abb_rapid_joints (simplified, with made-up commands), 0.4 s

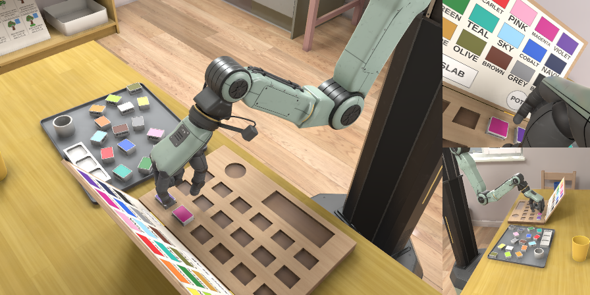R joints 1 16 109 3 -88 0, 656 24 935, 1 4 -100, 100 1 1, 22, tips 19 28 149, 20 85 150, 8 52 87, -13 49 78. Torso joints 662. Base. Camera 865 564 1607, -36 -64 -68, -87 49 0
MoveAbsJ [0.7,16.4,108.8,2.6,-87.8,0.1], v10, fine, tool0;
g_MoveTo 21.7;
Set_thumb [19.3,27.9,148.7];
Set_index [19.9,84.8,150.1];
Set_middle [8.0,52.4,87.3];
Set_ring [-13.3,48.5,77.7];
Set_torso [662.5];
Set_base [0.0,0.0,0.0];

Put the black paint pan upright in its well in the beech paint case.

MoveAbsJ [1.5,14.0,113.6,-5.4,-90.7,14.6], v100, fine, tool0;
Set_thumb [19.3,28.0,148.7];
Set_index [19.8,84.4,150.1];
Set_middle [8.1,52.5,89.6];
Set_ring [-13.3,48.5,79.3];
